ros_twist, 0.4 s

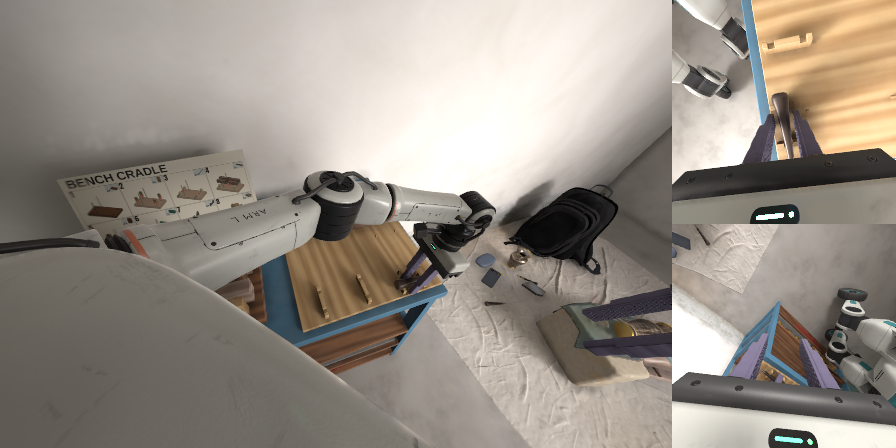R 477 -277 175, 2 26 -96, -100 7 0, 56. L 493 21 25, -22 18 -96, 66 75 -2, 32. Base. Head 31 47. Camera 137 41 582, 58 35 -74, 52 -86 0

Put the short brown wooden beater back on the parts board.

right_twist: {linear: {x: 0.000, y: 0.000, z: 0.000}, angular: {x: 0.00, y: 0.00, z: 0.00}}
right_gripper: {position: 0.056}
left_twist: {linear: {x: -0.013, y: 0.000, z: 0.102}, angular: {x: 0.00, y: 0.00, z: 0.00}}
left_gripper: {position: 0.032}
cmd_vel: {linear: {x: 0.000, y: 0.000}, angular: {z: 0.000}}
head: {pan: 0.00, tilt: 0.00}
